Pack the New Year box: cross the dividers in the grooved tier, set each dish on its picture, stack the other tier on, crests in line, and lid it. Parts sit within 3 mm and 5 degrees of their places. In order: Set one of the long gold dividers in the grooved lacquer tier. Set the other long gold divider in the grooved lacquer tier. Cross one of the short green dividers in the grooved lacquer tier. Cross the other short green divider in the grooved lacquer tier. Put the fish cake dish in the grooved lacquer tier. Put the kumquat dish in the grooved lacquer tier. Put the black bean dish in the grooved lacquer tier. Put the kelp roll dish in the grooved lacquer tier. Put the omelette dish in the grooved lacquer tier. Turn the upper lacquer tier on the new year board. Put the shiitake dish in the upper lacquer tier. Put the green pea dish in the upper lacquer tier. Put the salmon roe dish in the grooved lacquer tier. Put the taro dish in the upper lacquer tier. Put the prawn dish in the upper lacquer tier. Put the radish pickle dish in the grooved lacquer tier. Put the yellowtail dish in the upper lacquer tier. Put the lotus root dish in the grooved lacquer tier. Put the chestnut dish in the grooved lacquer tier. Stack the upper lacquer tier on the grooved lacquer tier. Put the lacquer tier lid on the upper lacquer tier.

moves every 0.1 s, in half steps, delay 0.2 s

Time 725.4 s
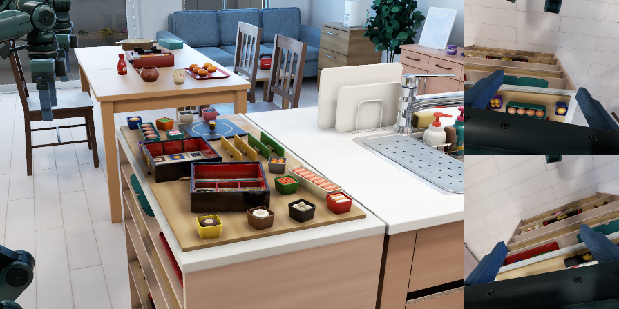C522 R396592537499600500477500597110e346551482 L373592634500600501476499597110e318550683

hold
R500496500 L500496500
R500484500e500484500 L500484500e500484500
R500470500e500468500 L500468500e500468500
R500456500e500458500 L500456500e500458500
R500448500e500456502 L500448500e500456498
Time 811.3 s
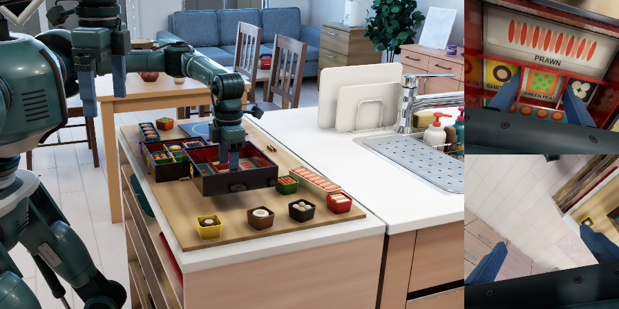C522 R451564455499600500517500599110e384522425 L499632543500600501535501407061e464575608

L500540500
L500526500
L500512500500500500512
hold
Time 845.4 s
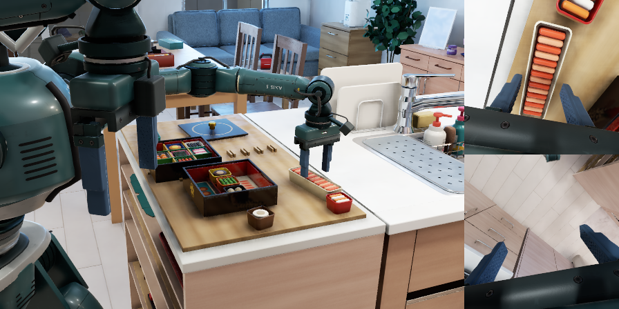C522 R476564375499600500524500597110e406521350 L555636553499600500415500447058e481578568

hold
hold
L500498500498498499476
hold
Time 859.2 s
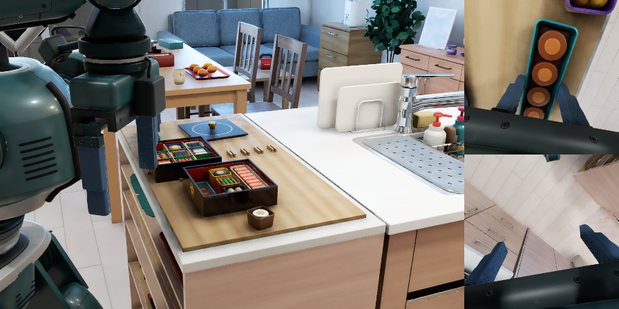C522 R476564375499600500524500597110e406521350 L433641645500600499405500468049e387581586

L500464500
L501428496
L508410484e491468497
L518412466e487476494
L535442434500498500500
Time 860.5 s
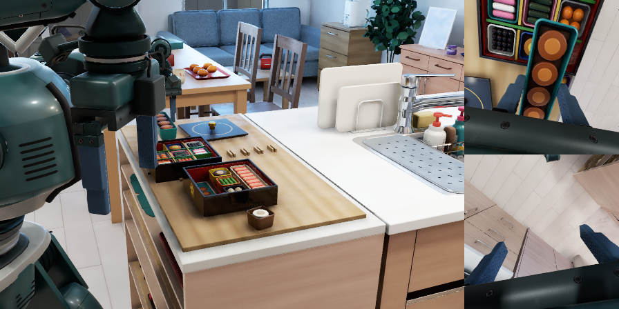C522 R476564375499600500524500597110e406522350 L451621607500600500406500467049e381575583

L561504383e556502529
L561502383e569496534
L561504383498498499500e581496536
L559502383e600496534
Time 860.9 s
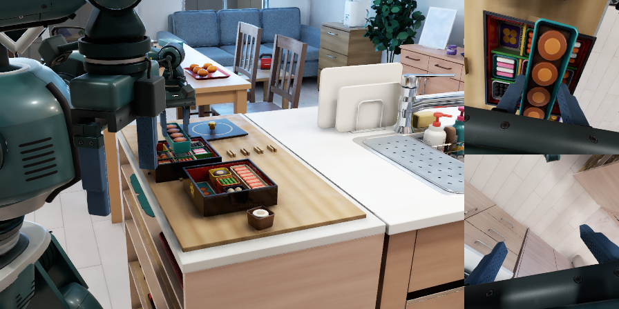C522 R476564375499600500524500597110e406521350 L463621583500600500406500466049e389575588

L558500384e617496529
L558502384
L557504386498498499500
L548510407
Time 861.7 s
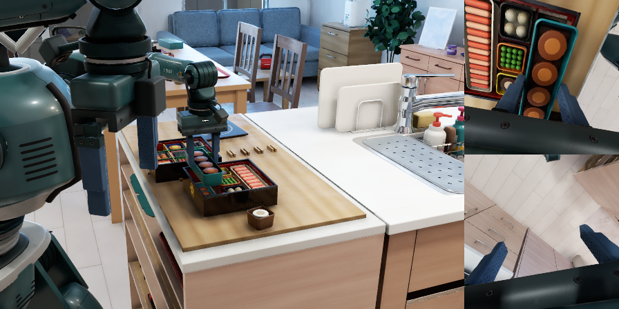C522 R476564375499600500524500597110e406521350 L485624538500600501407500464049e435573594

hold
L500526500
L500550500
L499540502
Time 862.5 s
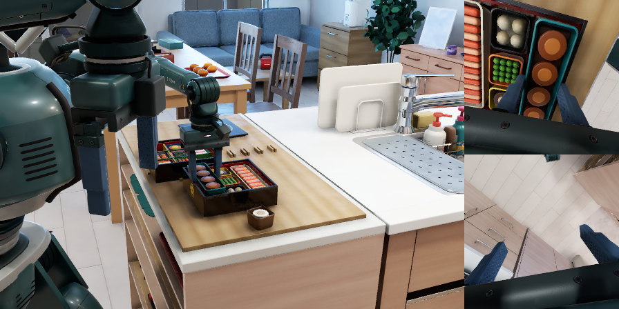C522 R476564375499600500524500597110e406522350 L486632537500600500407500464049e437573594

hold
hold
hold
hold
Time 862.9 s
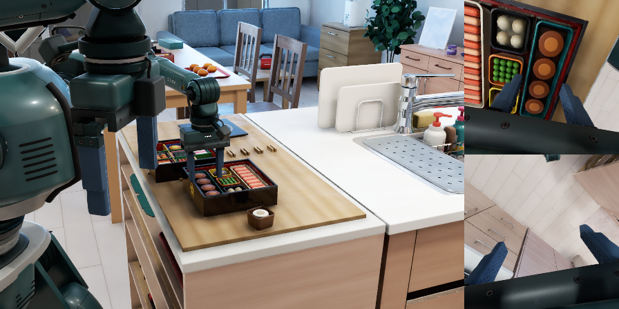C522 R476564375499600500524500597110e406522350 L486632537500600501407500464058e438573594

L518476483498496499500
L541454461498492499500
L568468436500488500500
L589496418500486500500
L596510408500484500500e634502433
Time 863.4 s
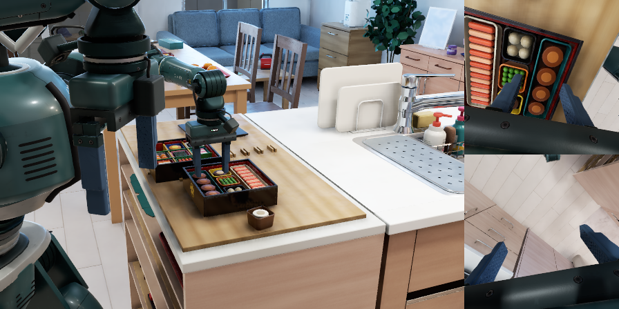C522 R476564375499600500524500597110e406522350 L491626531500600500408501460058e444574593

L596510408500482500500e618498426
L584508419500484500500
L568508436500488500500
L539504467
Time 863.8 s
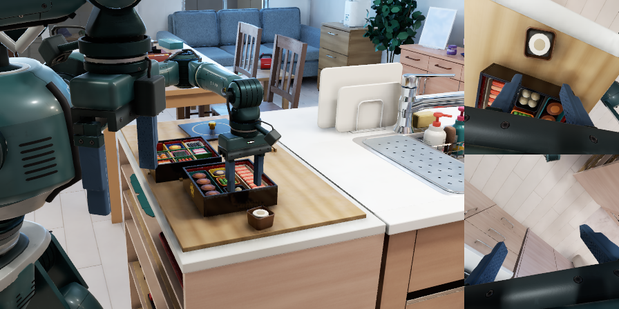C522 R476564375499600500524500597110e406521350 L511627512500600501414500449058e471574579

L512502489
hold
hold
hold
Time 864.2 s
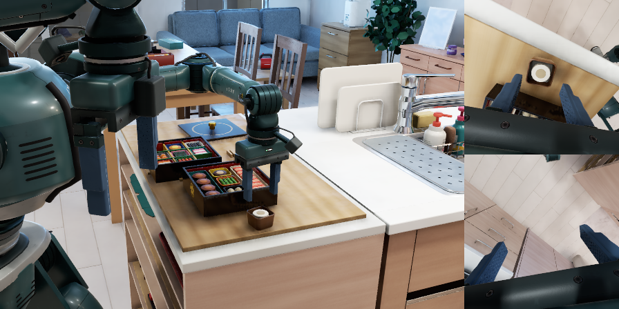C522 R476564375499600500524500597110e406521350 L518628505499600501416500446058e480575570

hold
L502526501
L502550501500498500500
L500556500
L500546500
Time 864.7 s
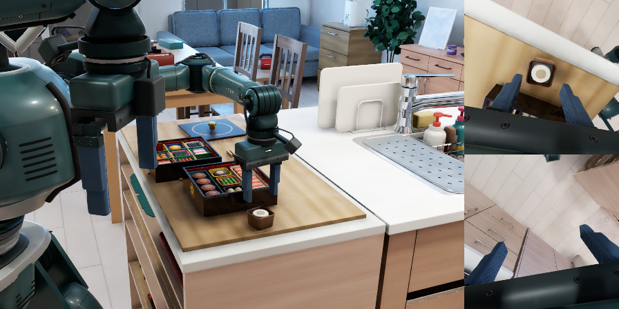C522 R476564375499600500524500597110e406521350 L518630506500600501416500446058e480576570

L500528500
L499512502
hold
hold
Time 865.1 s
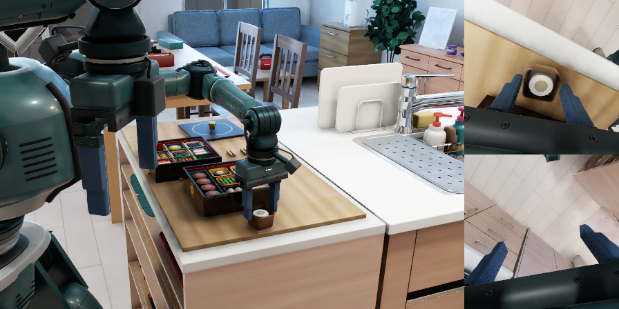C522 R476564375499600500524500597110e406521350 L518640506500600501416500445058e480579569

L500500500500500500476
hold
hold
hold
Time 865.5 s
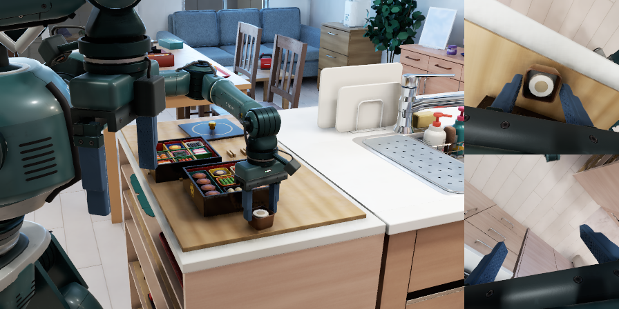C522 R476564375499600500524500597110e406521350 L518640506500600501416500445053e480579570

hold
hold
L501462498
L497424501498502499500
L480408514500514500500
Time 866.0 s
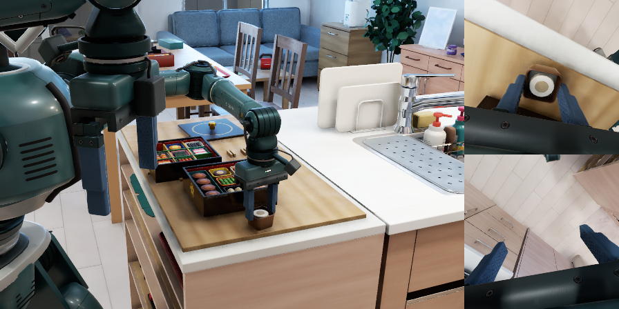C522 R476564375499600500524500597110e406521350 L518640506500600501416500445048e480579570

L458418532500532500500
L428448556500554500500
L406480572500570500500
L409496569502568501500
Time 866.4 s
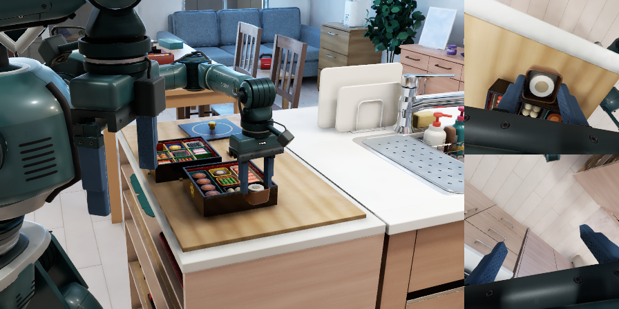C522 R476564375499600500524500597110e406521350 L514623509500600500410501455048e476574574

L426500555502556501500
L458502532501532503500
hold
hold
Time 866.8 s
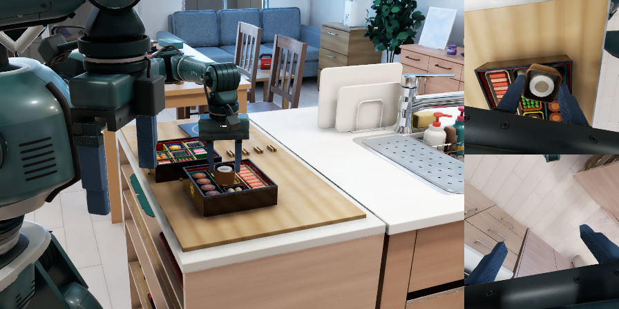C522 R476564375499600500524500597110e406521350 L496621523501600501400501501048e458573587

L500500500500500500500
hold
L500500500
B498504505
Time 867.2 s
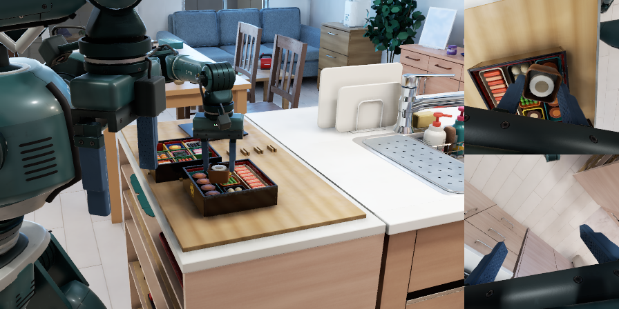C522 R476564375499600500524500597110e406521350 L494621524500600501400500506048e456573588

B496509513
B493515523
B491521532
B488526540
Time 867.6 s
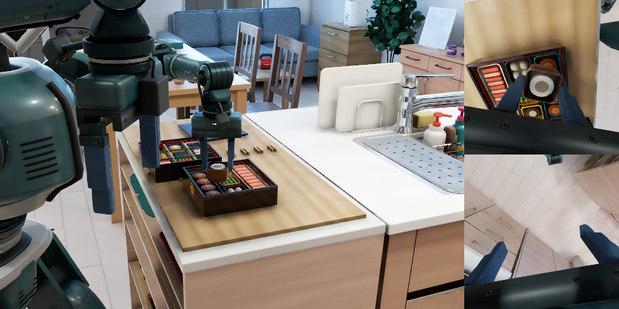C522 R477564378499600500522500597110e408521352 L493621527500600501400500504048e453573591

B486530546
B484533550
B484534552
B484534554
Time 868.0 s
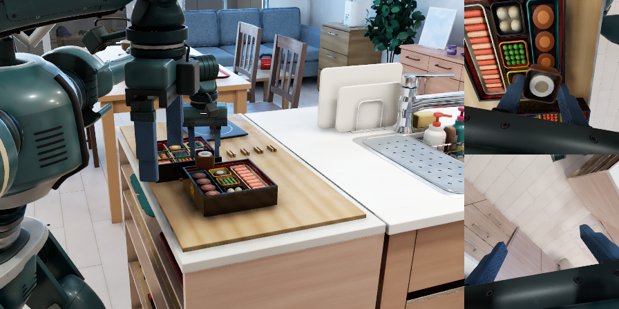C522 R484564399499600500511500599110e418521365 L483621550500600501400500493048e436573608

B484533552
B485532549
B486529544
B488525538
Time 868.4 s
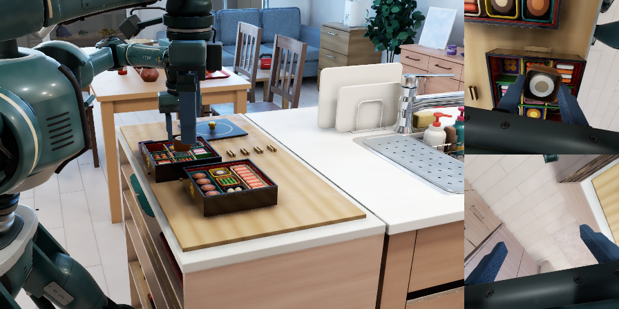C522 R490564430499600500495500600110e430521386 L465621578500600501403500477048e409573628

B491520531
B494514522
B497507512
hold
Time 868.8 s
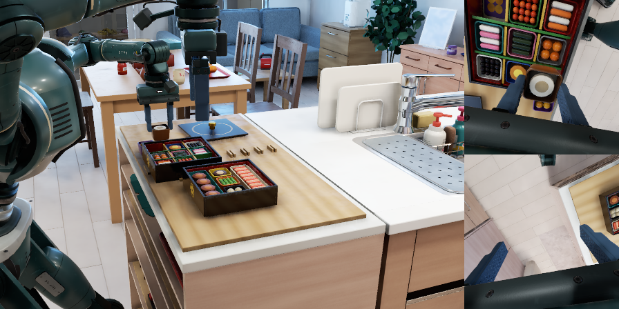C522 R490564453499600500484500599110e436521402 L448621597500600500406500466048e387573640

hold
hold
hold
hold
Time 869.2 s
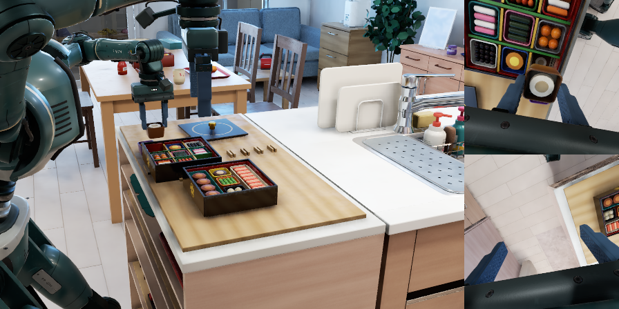C522 R490564457499600500481500598110e437521405 L445621600500600501407500464048e383573642

hold
hold
L500518497
L500534494
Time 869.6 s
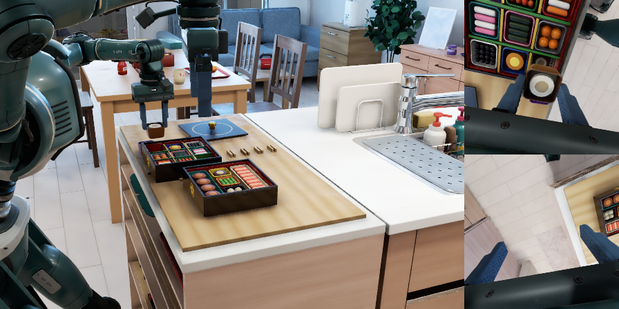C522 R490564457499600500481500598110e437521405 L445621600500600501407500464048e383573642

L498528496
hold
L500500500
hold
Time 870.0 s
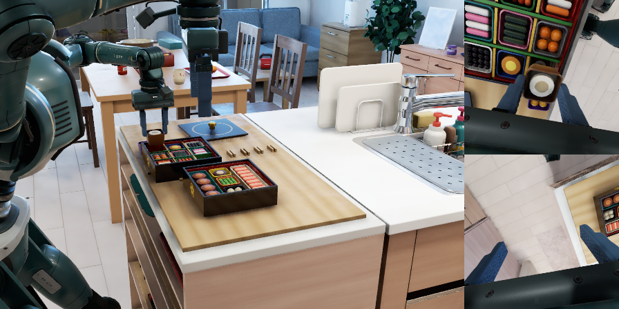C522 R490564457499600500481500598110e437521405 L445626599500600501407500464048e383574642

hold
hold
hold
L503498500
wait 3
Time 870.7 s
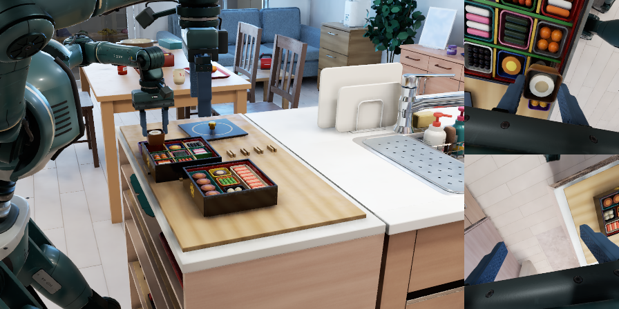C522 R490564457499600500481500598110e437521405 L445626599500600501407500464048e384574642

L499528499
L499552499
L499542499
L500516500
hold
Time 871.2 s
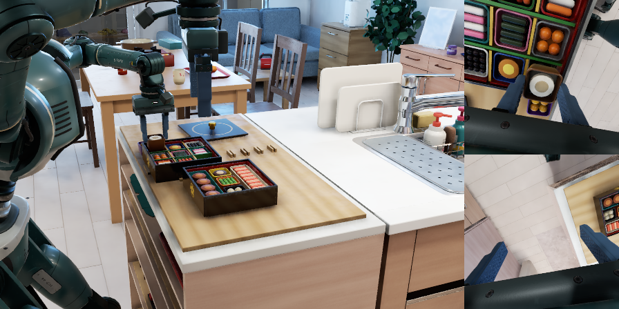C522 R490564457499600500481500598110e437521405 L445631599500600501407500464048e384575642

L500500500501500501510
hold
hold
hold
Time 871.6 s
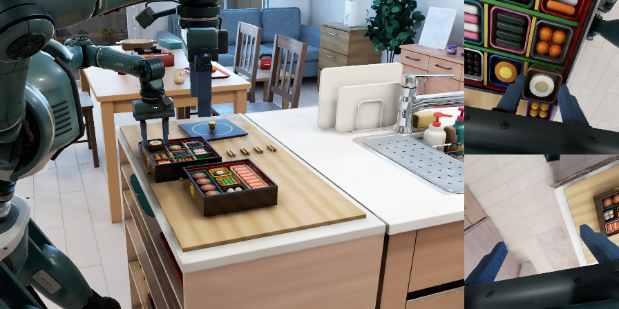C522 R490564457499600500481500598110e437521405 L445633599500600501407500464053e384576642

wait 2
L496476507
L489454517499498499500
L472466542499494499500
L458492562500490500500
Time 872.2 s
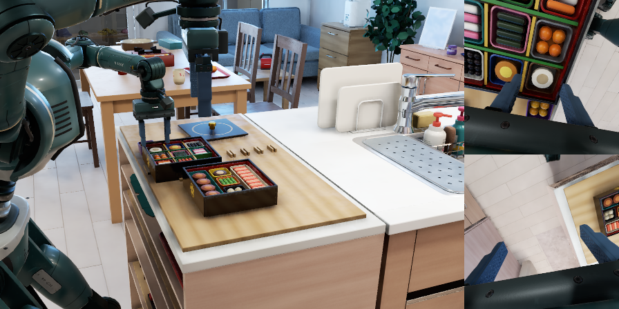C522 R490564457499600500481500598110e437521405 L445632600499600501407500464058e384575642

L460506564499490501500
L468508549499494501500
L482506527
L495502509500498500500
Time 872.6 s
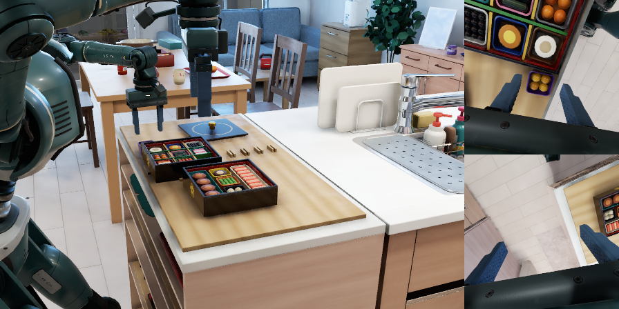C522 R490564457499600500481500598110e437521405 L438628611500600500409500458058e369573641

hold
hold
L500526500
L500550500
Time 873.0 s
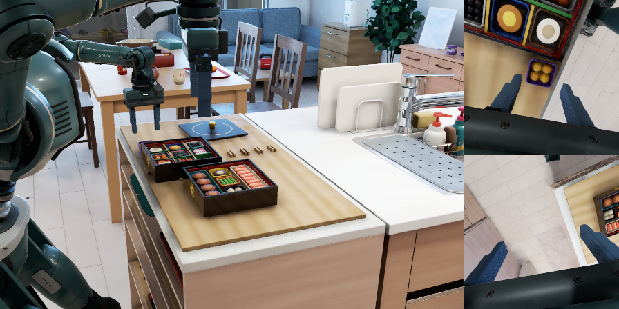C522 R490564457499600500481500598110e437521405 L436628614500600500410500457058e365573640

L500556500
L500546500
L500528500
L500512500
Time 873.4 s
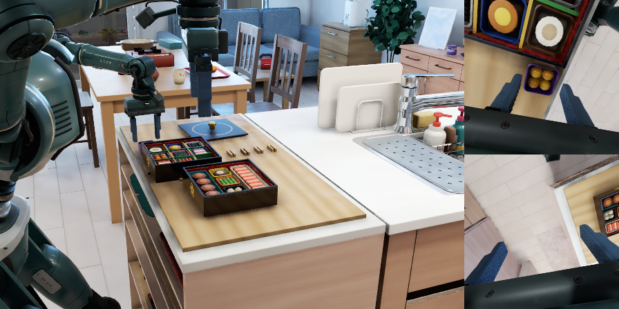C522 R490564457499600500481500598110e437521405 L436637614499600500410499457058e366573640

hold
hold
L500498500500500500476
hold
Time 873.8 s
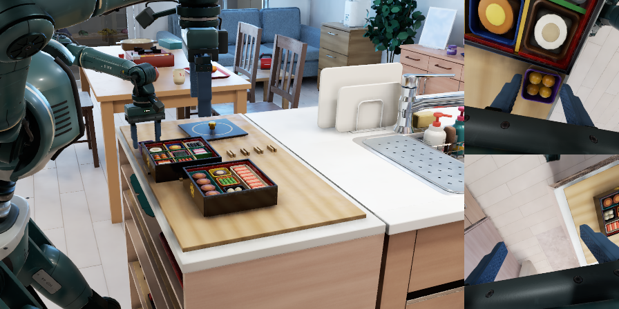C522 R490564457499600500481500598110e437521405 L436641614500600500410499457058e367573640

L500500500
hold
hold
hold
